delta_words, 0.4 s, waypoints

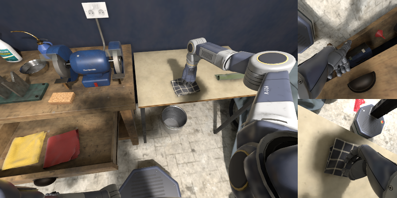R 256 535 566, 10 81 58, -5 58 -81, 16, tips 15 31 124, 21 63 125, 4 62 125, -13 63 122, -28 65 110. L -448 685 -12, -23 0 97, 0 -100 0, 0, tips 64 -96 80, 20 -33 103, 5 -36 101, -8 -31 95, -22 -29 72. Base. Head -8 53. Camera 1400, 0 80 60, 100 0 0

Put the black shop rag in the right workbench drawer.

R left 2 down 25 away 12 tipaway 0 open 1t500500500i500499500m500500500r500500500l500500500 L right 0t500500500i500500500m500500500r500500500l500500500 B500500500
